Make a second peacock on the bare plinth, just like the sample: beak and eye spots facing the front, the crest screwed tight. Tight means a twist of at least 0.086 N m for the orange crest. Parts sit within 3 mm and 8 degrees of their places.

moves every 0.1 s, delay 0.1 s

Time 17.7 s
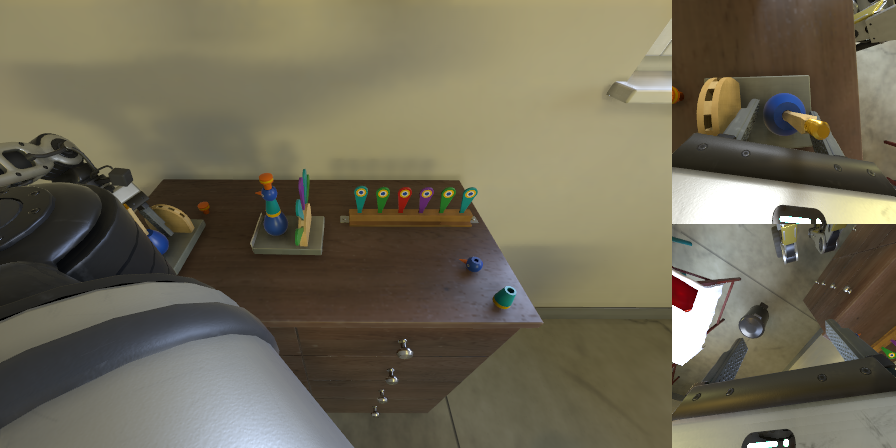C544 R577528237500600500430500571110e610506182 L406601343545588485469500405067e389533282 E545544

Re500499499 L486457505500500500481e500489501
L495450502500501500500e500485500
L509448499
L529458495500501501500
L547473492500501501500
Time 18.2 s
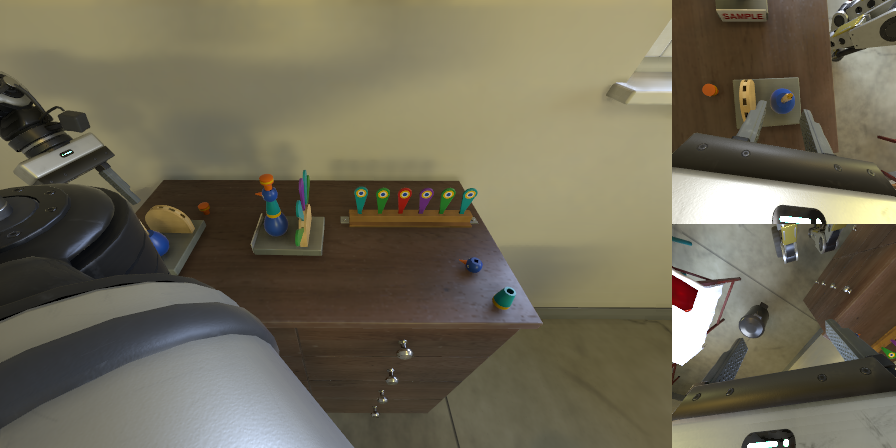C544 R577528237500600500430500571110e610506182 L405576344544589486468500405048e389526280 E545544

L558486491500502502500
L563495490
L565499490501501501500
L565500489501501501500e502501512
L566500489500501501500
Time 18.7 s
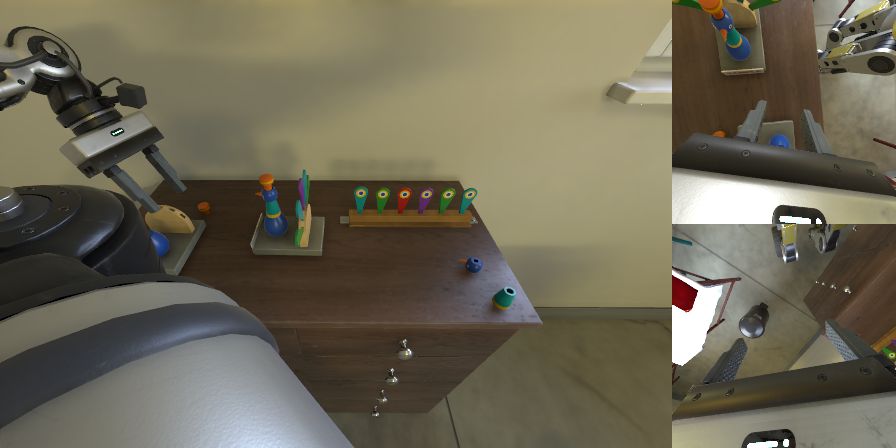C544 R577528237500600500430500571110e610506182 L438570338540591485465500406048e389523280 E545544

L566500490500501501500
L566501490501501501500
L566501489501501501500
L566500489501501501500
L566501489501501501500e526513560
